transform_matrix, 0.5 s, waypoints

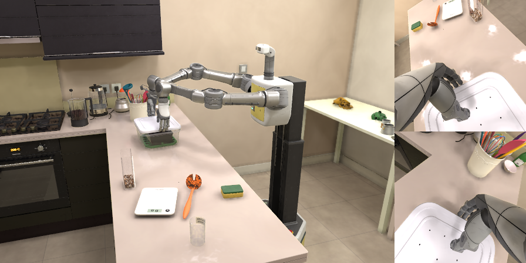R 793 -270 152, 5 47 -88, 7 -88 -46, 64, tips 12 11 134, 25 91 135, 7 92 136, -11 92 132. L 768 -25 153, 17 -43 -89, 15 -88 46, 64, tips 12 -11 134, 25 -90 135, 7 -91 135, -12 -92 131. Base. Camera 980 1879 791, -22 -92 -34, -97 24 -2
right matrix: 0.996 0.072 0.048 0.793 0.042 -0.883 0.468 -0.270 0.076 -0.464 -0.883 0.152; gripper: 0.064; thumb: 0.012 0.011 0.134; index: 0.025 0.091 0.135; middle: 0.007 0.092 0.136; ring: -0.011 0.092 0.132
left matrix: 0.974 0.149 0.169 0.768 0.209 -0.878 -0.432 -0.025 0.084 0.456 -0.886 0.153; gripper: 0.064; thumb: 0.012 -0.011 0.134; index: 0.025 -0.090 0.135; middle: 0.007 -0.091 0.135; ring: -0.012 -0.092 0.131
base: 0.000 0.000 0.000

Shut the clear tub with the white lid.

right matrix: 0.996 0.073 0.047 0.793 0.041 -0.878 0.477 -0.268 0.076 -0.473 -0.878 0.153; gripper: 0.049; thumb: 0.012 0.012 0.134; index: 0.025 0.089 0.135; middle: 0.007 0.083 0.134; ring: -0.011 0.089 0.131
left matrix: 0.974 0.148 0.170 0.767 0.209 -0.873 -0.440 -0.030 0.083 0.464 -0.882 0.153; gripper: 0.049; index: 0.025 -0.090 0.136; middle: 0.007 -0.083 0.134; ring: -0.012 -0.089 0.131
